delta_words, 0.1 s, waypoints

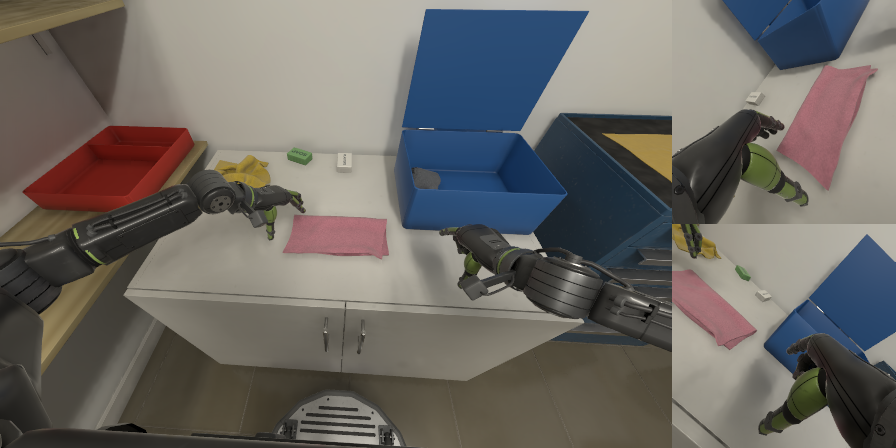R 253 461 309, -6 96 29, -16 -29 94, 72, tips 15 -12 123, 15 105 124, 6 44 75, -10 40 67, -21 39 60. L -131 494 440, 11 99 8, -65 13 -75, 96, tips 15 8 124, 21 -103 125, 4 -105 125, -13 -104 121, -28 -102 104. Base. Head 3 49. Camera 582, 0 75 66, 100 0 0

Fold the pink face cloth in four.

R right 0 tipaway 0 open 1t500501501i500501500m500500500r501501500l500500501 L right 4 down 3 away 6 tipnear 1 cw 10 tipleft 1 close 9t500496501i500507500m500507500r500507500l500505503 B500500500 E495498
